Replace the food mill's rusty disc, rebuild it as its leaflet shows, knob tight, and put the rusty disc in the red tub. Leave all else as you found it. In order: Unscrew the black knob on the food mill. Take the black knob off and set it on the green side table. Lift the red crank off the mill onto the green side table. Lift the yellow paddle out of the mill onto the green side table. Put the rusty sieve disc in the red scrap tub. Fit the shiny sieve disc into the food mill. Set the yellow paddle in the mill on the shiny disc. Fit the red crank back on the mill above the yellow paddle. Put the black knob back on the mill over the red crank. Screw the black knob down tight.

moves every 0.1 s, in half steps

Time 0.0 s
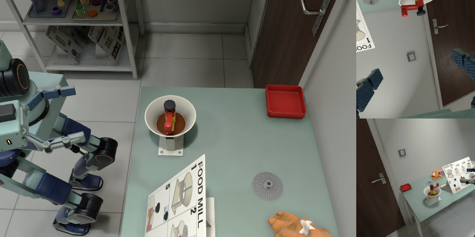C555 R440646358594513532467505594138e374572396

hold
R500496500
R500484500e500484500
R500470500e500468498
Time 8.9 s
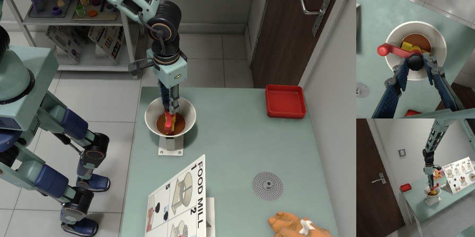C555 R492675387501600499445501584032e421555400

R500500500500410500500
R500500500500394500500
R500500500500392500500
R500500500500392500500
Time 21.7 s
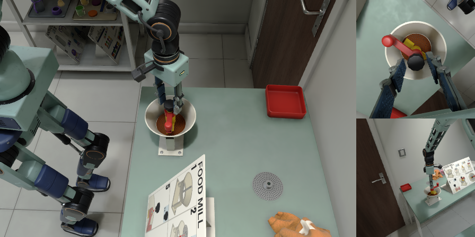C555 R493675387501600499425501566046e420554399

hold
R500500500500500500460
R500500500500500500460
R500500500500500500460
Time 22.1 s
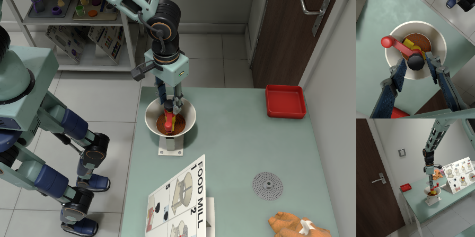C555 R493675387501600499426501567039e420554399

R500500500500500500461
hold
hold
R500500500500492500500
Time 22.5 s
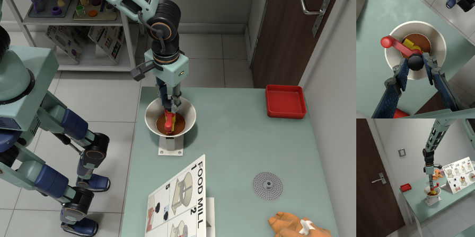C555 R492675387501600499426501567032e420554399

R500500500500452500500
R500500500500412500500
R500500500500392500500e499500472
R500500500500388500500
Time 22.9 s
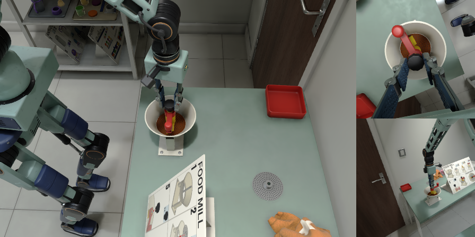C555 R493675387501600499402501517032e420554395

R500500500500390500500
R500500500500390500500
R500500500500390500500
R500500500500388500500
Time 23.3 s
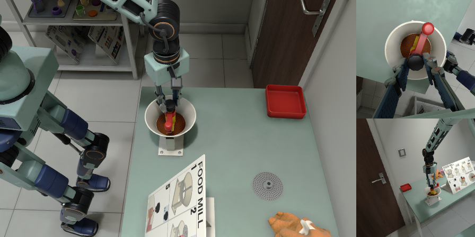C555 R493675387501600499421500439032e419555391

R500500500500388500500
R500500500500388500500
R500500500500392500500e497506468
R500500500500388500500
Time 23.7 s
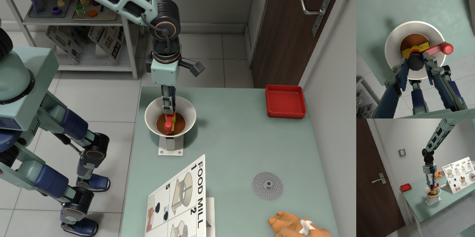C555 R493675387501600499493499400032e419555385

R500500500502392500500
R500500500500392500500
R500500500500390500500
R500502500502388500500
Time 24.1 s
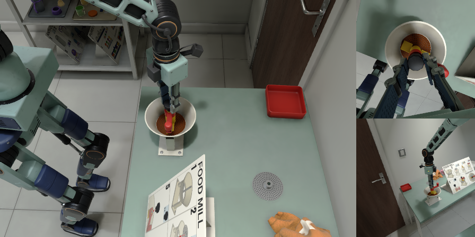C555 R493675387501600499568499427032e418557379

R500502500500388500500
R500502500500390500500
R500502500500390500500
R500502500500390502500e502518458
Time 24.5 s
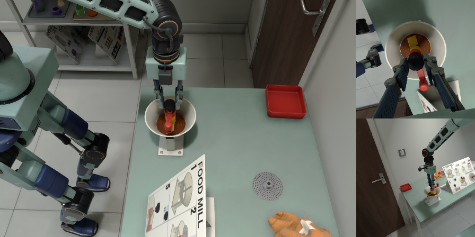C555 R493675387501600499600499503032e418559372

R500502500500390502500
R500502500502390502500
R500502500502390502500
R500502500500396502500
